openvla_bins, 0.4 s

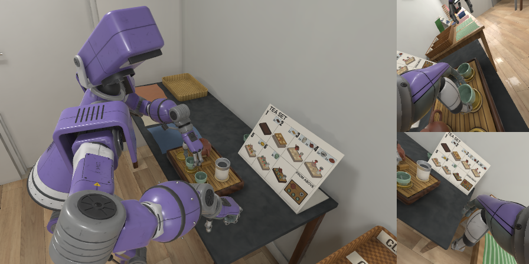R 71 282 807, -4 81 59, 85 -28 44, 74, tips 15 2 125, 23 92 126, 6 91 125, -10 40 66. L -30 129 1156, -4 81 58, -67 -45 59, 45, tips 16 -14 124, 24 -74 125, 6 -74 125, -10 -42 56. Base. Camera 1636, 3 -81 -59

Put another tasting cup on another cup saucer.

128 128 128 128 128 128 198 128 128 128 128 128 128 128 128 128 128 128 128 128 133 132 128 128 128 79 128 128 128 128 128 128 128 128 128 128 128 128 128 128 128
